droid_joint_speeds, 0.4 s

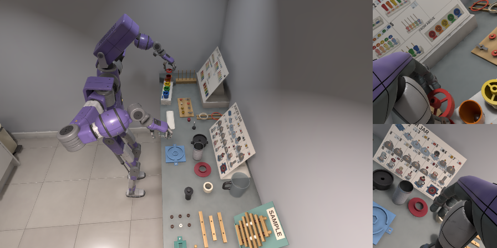R joints 92 111 -69 133 -93 66 -154, 291 -391 1193, 0 1 -100, 100 0 0, 56, tips 15 11 124, 24 82 125, 6 82 126, -10 40 66. L joints 68 95 -78 96 106 -38 -22, 375 489 1036, -1 -3 -100, -97 24 1, 45, tips 15 -16 124, 24 -75 125, 6 -76 125, -10 -42 56. Torso joints 540. Base. Camera 310 -1147 2070, 10 69 -72, 99 -10 4

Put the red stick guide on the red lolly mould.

[0.00, 0.00, 0.00, 0.00, 0.00, 0.00, 0.00, 0.42, 0.000, 0.000, 0.000, 0.000, 0.000, 0.000, 0.000, 0.000, 0.000, 0.000, 0.000, 0.000, -0.02, -0.01, -0.06, -0.23, 0.33, 0.00, -0.45, 0.68, 0.000, 0.000, 0.000, 0.000, 0.000, 0.000, 0.000, 0.000, 0.000, 0.000, 0.000, 0.000, 0.000, 0.000, 0.000, 0.000]
